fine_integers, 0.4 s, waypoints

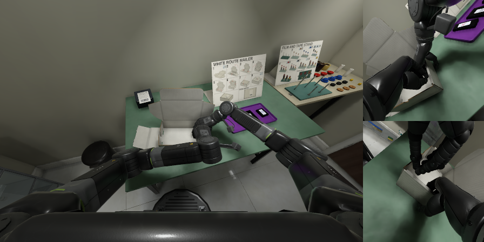R 450 -121 26, -1 4 -100, -12 99 4, 27, tips 15 26 124, 21 68 126, 4 68 125, -12 68 122, -28 70 109. L 377 -109 99, 18 1 -98, -98 1 -18, 0, tips 14 -44 123, 21 -53 125, 4 -53 126, -13 -51 122, -28 -53 109. Base. Head 0 52. Camera 70 -2 643, 62 0 -79, 0 -100 0
44984,-12139,2622,1876,-31291,-618,2747,1512,2585,12417,2057,6844,12577,408,6819,12521,-1233,6822,12197,-2761,7035,10904,37740,-10922,9914,-21155,21358,-1802,0,1365,-4381,12344,2147,-5270,12534,357,-5286,12562,-1279,-5051,12173,-2790,-5295,10926,0,0,0,-9,8996

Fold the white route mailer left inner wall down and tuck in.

44836,-12097,2680,1873,-31297,-621,2728,1541,2606,12388,2060,6837,12579,404,6791,12560,-1230,6827,12194,-2767,7049,10905,37747,-10928,9900,-21158,21361,-1797,0,1554,-4667,12230,2068,-4933,12457,381,-5169,12451,-1280,-5045,12175,-2778,-5381,10925,-1,-1,-1,14,8990
